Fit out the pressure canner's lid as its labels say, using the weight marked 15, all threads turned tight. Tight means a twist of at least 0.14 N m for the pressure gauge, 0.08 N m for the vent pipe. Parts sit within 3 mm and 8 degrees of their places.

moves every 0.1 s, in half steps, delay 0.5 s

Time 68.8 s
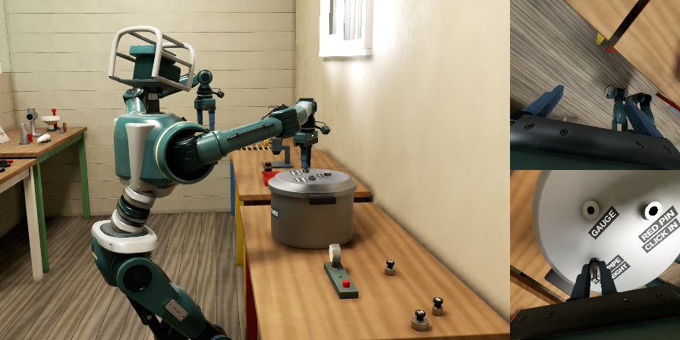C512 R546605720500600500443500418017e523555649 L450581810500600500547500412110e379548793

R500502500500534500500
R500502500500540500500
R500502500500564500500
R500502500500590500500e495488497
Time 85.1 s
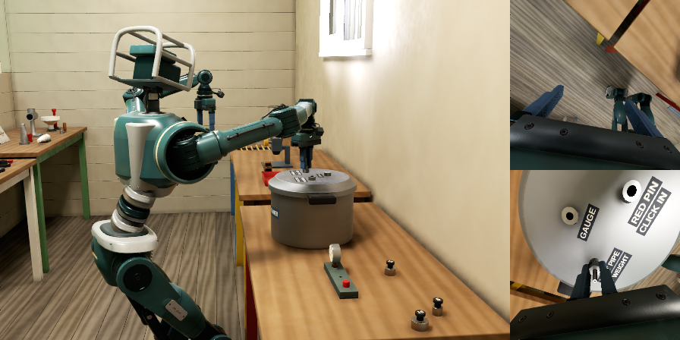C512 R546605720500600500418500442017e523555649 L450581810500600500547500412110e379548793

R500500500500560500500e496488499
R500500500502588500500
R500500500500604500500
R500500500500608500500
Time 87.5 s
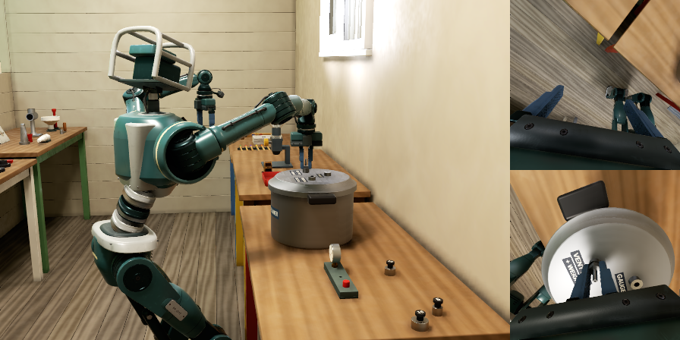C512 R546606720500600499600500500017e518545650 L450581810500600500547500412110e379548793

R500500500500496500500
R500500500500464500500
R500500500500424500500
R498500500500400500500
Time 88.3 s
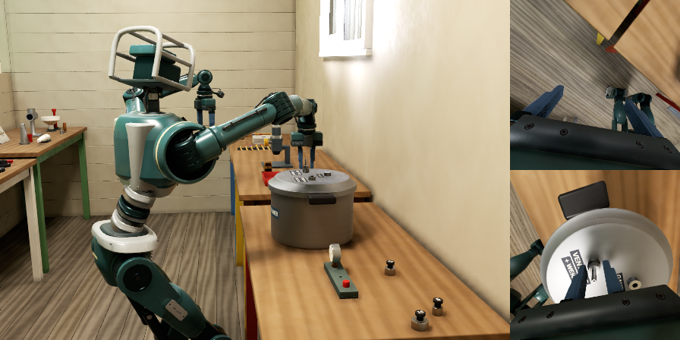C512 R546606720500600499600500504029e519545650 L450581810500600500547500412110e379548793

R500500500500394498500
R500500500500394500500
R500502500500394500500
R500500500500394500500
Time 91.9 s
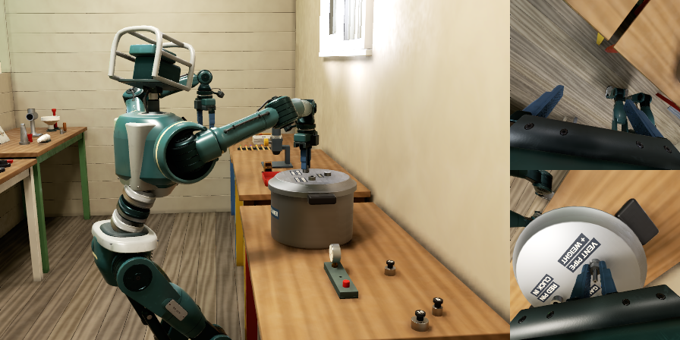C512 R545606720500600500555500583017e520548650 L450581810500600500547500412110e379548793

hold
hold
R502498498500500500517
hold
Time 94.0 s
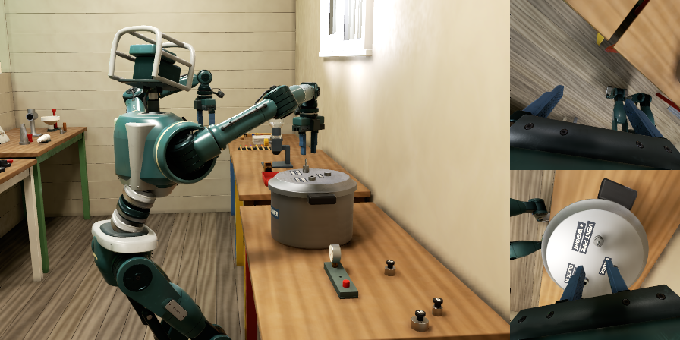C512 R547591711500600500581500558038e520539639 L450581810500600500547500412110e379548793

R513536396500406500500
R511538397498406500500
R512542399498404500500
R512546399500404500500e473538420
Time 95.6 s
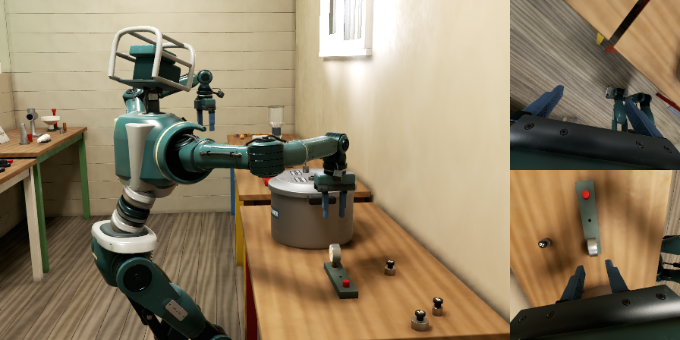C512 R557624621500600500403500474038e506568566 L450581810500600500547500412110e379548793

R507550441498438500500
R506538462498458500500
R503526477500476500500
R502512491500488498500
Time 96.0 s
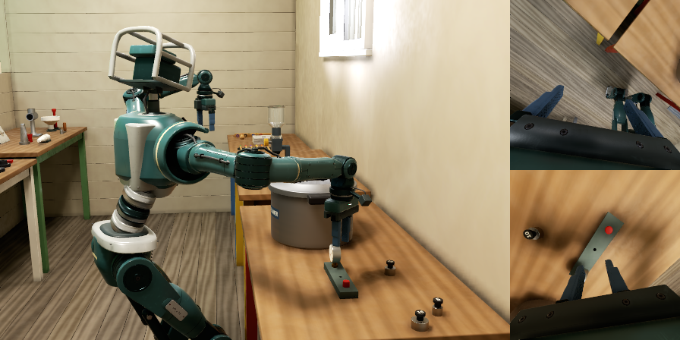C512 R560637601500600500443500418038e498574559 L450581810500600500547500412110e379548793

R500504498
R500500500500500500500
hold
hold
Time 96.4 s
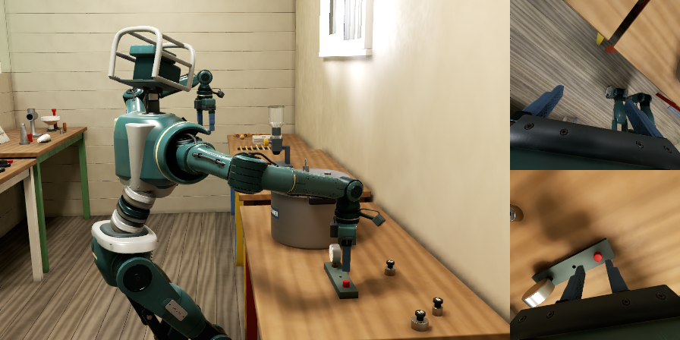C512 R561648588500600500485500401038e495575557 L450581810500600500547500412110e379548793

hold
hold
R498512502
R498524502
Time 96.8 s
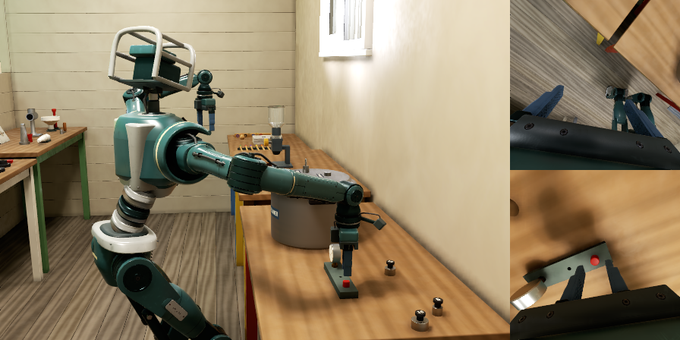C512 R561650587500600500490500400038e495575557 L450581810500600500547500412110e379548793

R500532500
R500534500
R500530500
R500522500
R500510500
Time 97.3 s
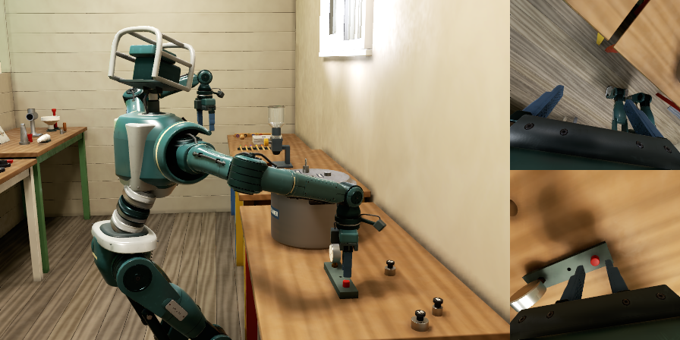C512 R561652587500600500490500401038e495575557 L450581810500600500547500412110e379548793

hold
hold
R500500500500500500462
hold
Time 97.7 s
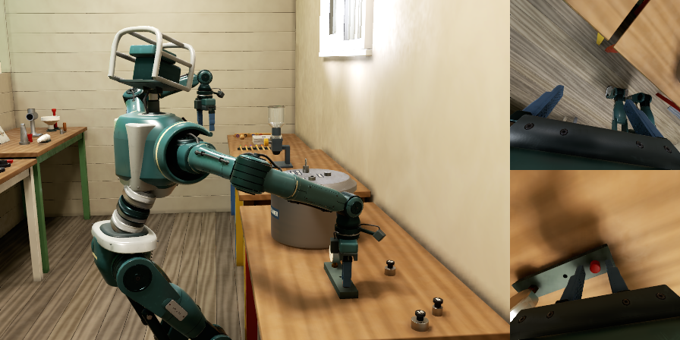C512 R561658587500600500490500401038e497576558 L450581810500600500547500412110e379548793

hold
hold
hold
hold
hold
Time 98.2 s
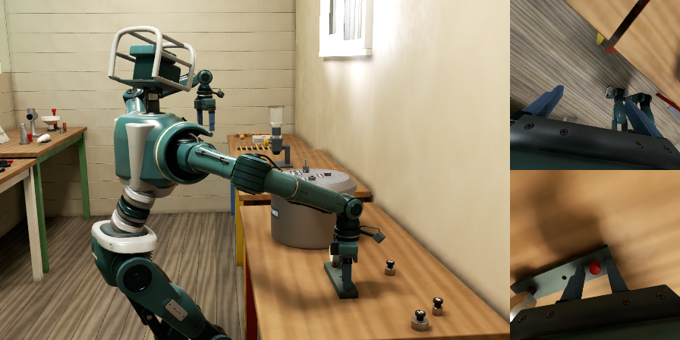C512 R561659587500600500490500401034e497576559 L450581810500600500547500412110e379548793

hold
R500492500
R500484500
R498476502
R500470508
R498460525
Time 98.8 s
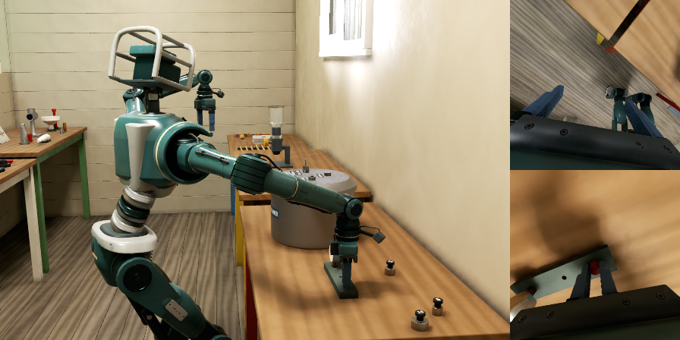C512 R561659587500600500490500401017e497576559 L450581810500600500547500412110e379548793

R494450546500498500500
R490442566500496500500
R491436578
R490434582500496502500
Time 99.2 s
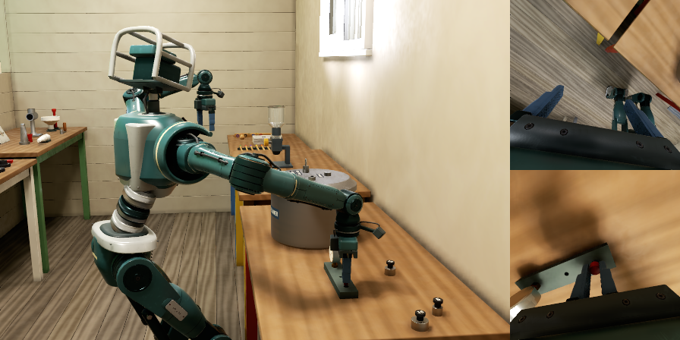C512 R561655588500600500490500401017e497576558 L450581810500600500547500412110e379548793

R489436585500496502500
R489438585500496500500
R489438587500494500500e534476533
R489438587
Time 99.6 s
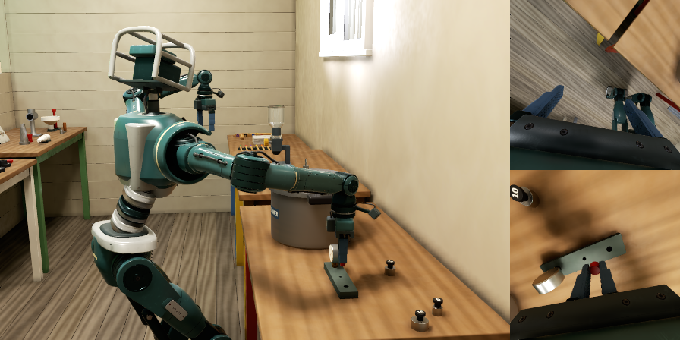C512 R560644598500600500492500400017e497575558 L450581810500600500547500412110e379548793

R489440587502496502500
R488442589502496502500
R490442589500494500500
R490444589
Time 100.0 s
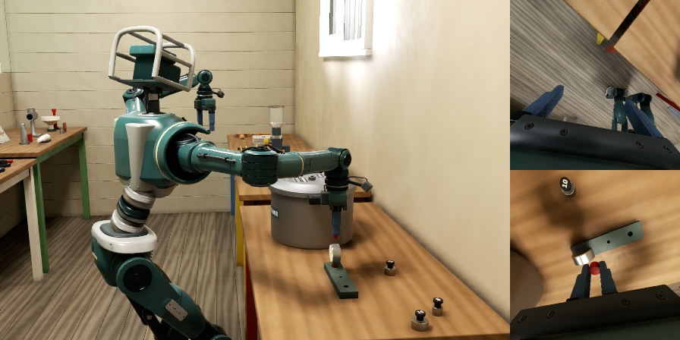C512 R557630617500600499495499400017e503572563 L450581810500600500547500412110e379548793

R488444591500496500500e535460564
R488448591500496500500
R488450593502494500500
R489454595
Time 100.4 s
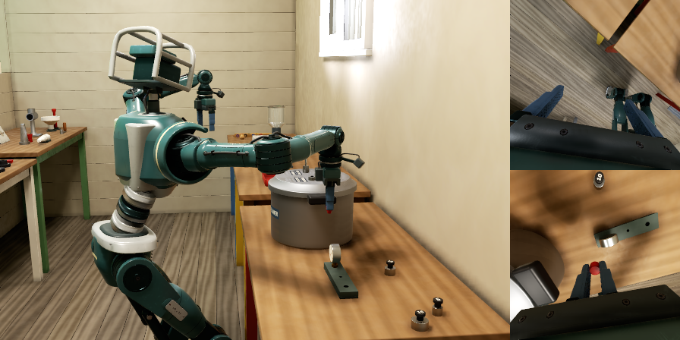C512 R555617635500600500498500400017e511567572 L450581810500600500547500412110e379548793

R487458597500496500500
R487464597500494500500
R487472595
R488484583502496500500
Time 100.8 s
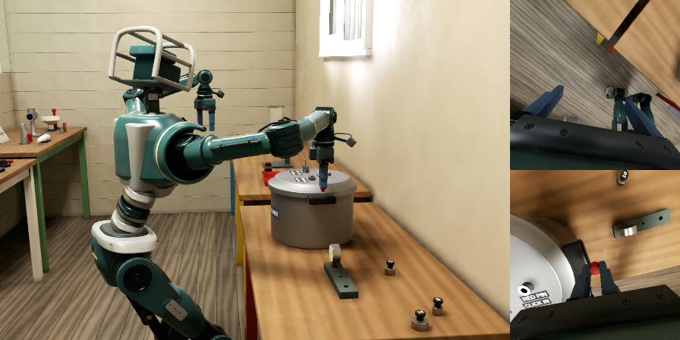C512 R552605655500600499501499400017e519559586 L450581810500600500547500412110e379548793

R491496570e504486561
R494508546500498500500
R498512525500498500500
R500512510
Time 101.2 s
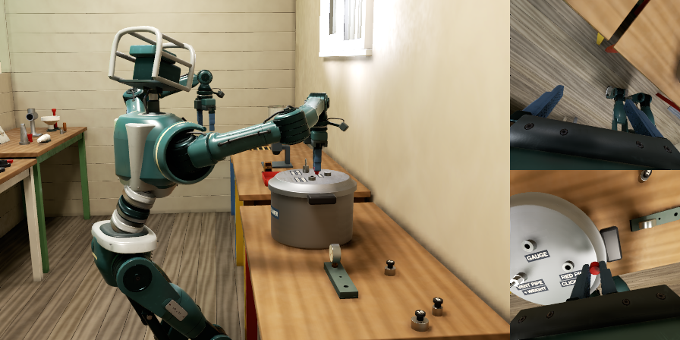C512 R550596676500600499505499400017e525553603 L450581810500600500547500412110e379548793

R500504502
hold
hold
hold
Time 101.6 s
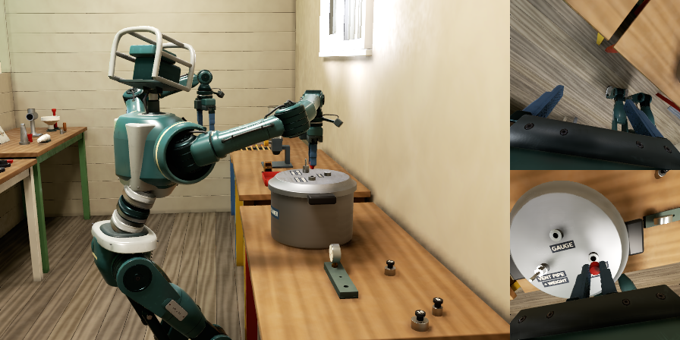C512 R548596688500600500507500400017e526550617 L450581810500600500547500412110e379548793

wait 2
R500502500
R500508498
R500512498
R500512498
R500510498
R500510500
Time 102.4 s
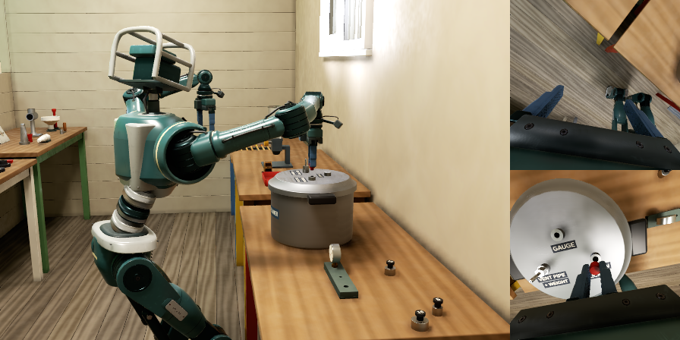C512 R548597689500600500508500400017e526551618 L450581810500600500547500412110e379548793

R500512500
R500512500
R500512500
R500510500
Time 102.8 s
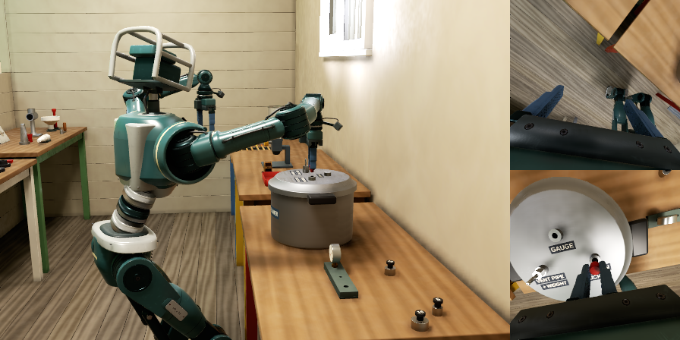C512 R548599689500600500508500400017e527552617 L450581810500600500547500412110e379548793

R500510500
R500510500
R500514500
R502518500
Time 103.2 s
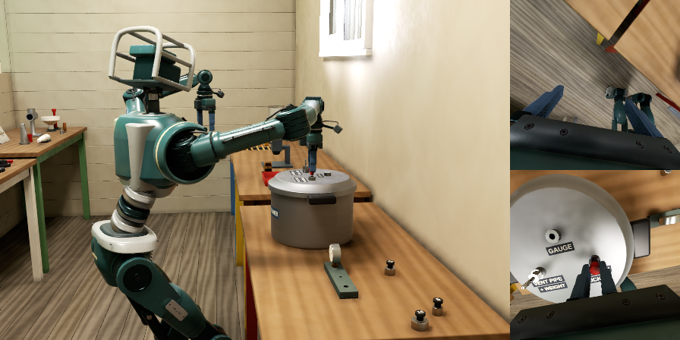C512 R548601689500600500508500400017e527553617 L450581810500600500547500412110e379548793

R500520498
R500522498
R500528498
R500530498
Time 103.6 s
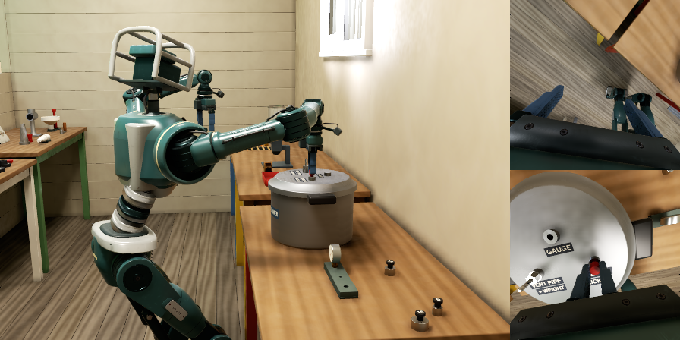C512 R548603689500600500508500400017e527553617 L450581810500600500547500412110e379548793

R500530498
R500532498
R500536498
R500542498
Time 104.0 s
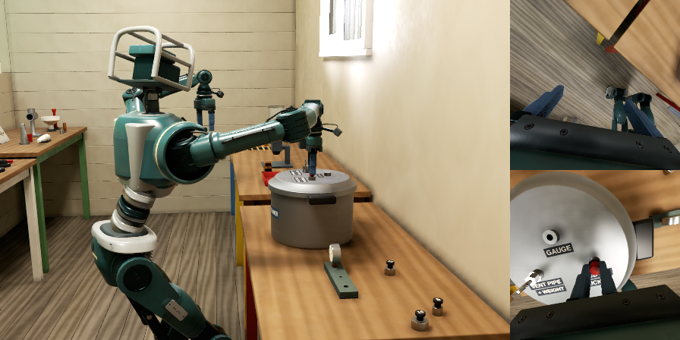C512 R548604689501600501508501400017e527554617 L449581810500600500547500412110e379548793

R504502501500500500500
R502498500498500502500
hold
hold
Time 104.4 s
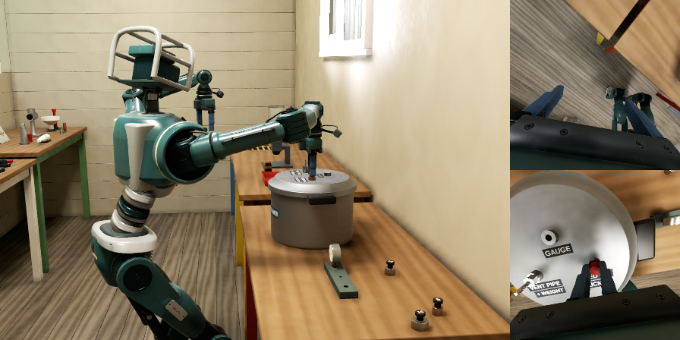C512 R548605689501600501507501400017e527554617 L449581810500600500547500412110e379548793

L500500500
hold
hold
R500496500
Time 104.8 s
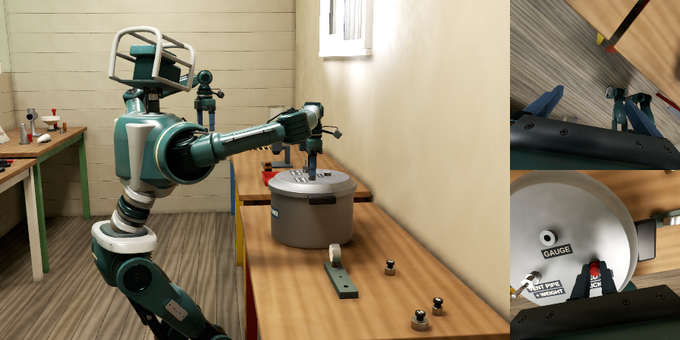C512 R548606689500600500508500400017e527555617 L450581810500600500547500412110e379548793

R500492498
hold
hold
R500498498
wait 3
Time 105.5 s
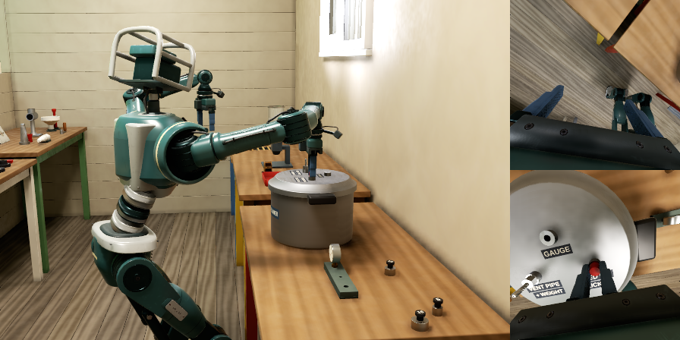C512 R548606689500600500508500400017e527555617 L450581810500600500547500412110e379548793

hold
R500500500500500500500
hold
hold
hold
R500500500500500500517
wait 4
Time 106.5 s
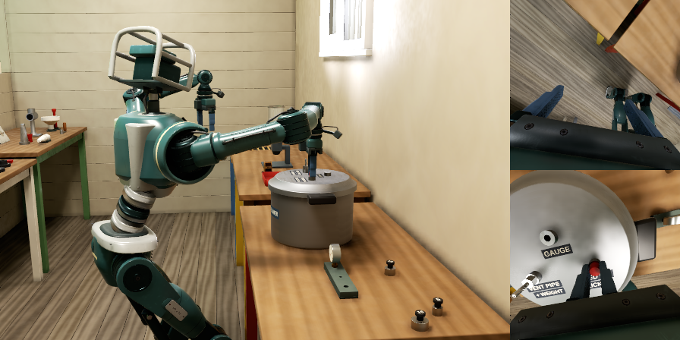C512 R548606689500600501508501400017e527555616 L450581810500600500547500412110e379548793

hold
R500478498498500500500
R501456494498500500540
R503450477500500500540
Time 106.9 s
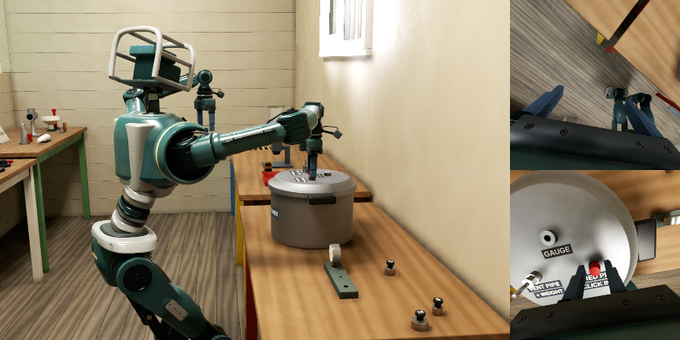C512 R548606689500600501507501400034e527555616 L450581810500600500547500412110e379548793

R508458453500500500538
R513474423
R516492402
R518510391
R516522392e477522411
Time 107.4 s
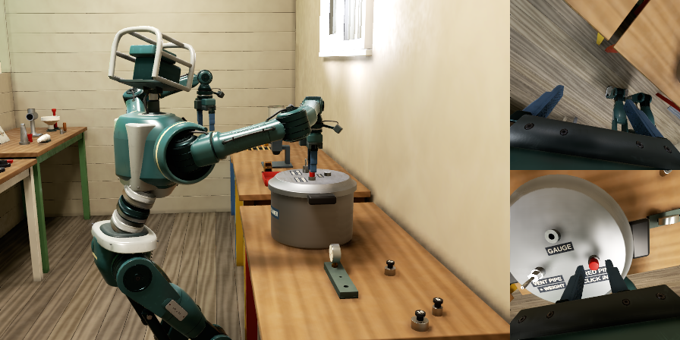C512 R548600688500600500508500400042e527553617 L450581810500600500547500412110e379548793

R517532396e473524416
R516540398e470528421
R515552402
R514560409
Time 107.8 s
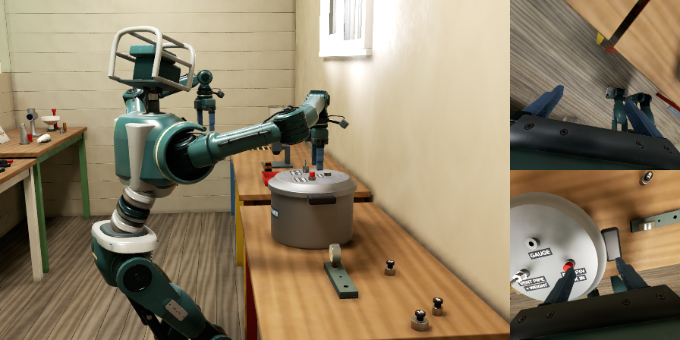C512 R550595673500600500508500400074e525553604 L450581810500600500547500412110e379548793

R513570415
R513578423
R511586432
R509588442
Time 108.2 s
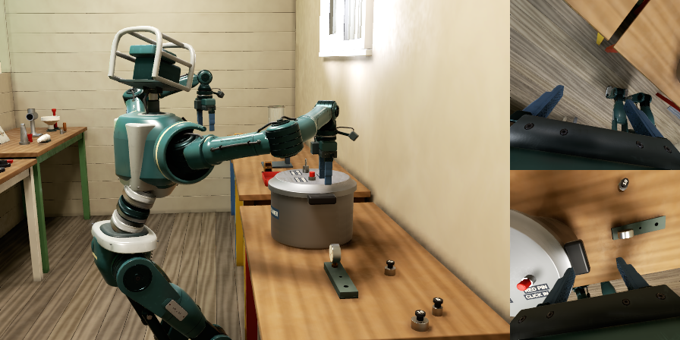C512 R554603648500600500508500400076e519558585 L450581810500600500547500412110e379548793

R507582457
R504572472
R503552485
R501534494
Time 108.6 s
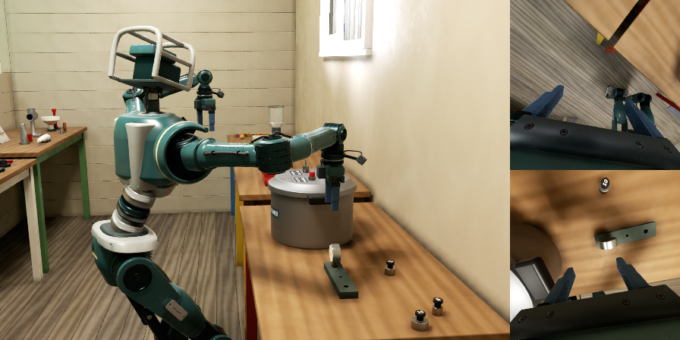C512 R557619630500600500508500400076e512566572 L450581810500600500547500412110e379548793

R502516498
hold
hold
hold
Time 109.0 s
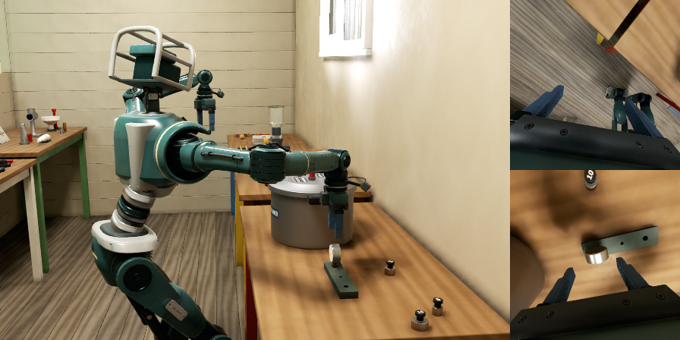C512 R558635622500600500508500400076e508572567 L450581810500600500547500412110e379548793

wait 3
R500518502
R500536502
R500550500
R500554498e508504508 Le500502500
R500548498
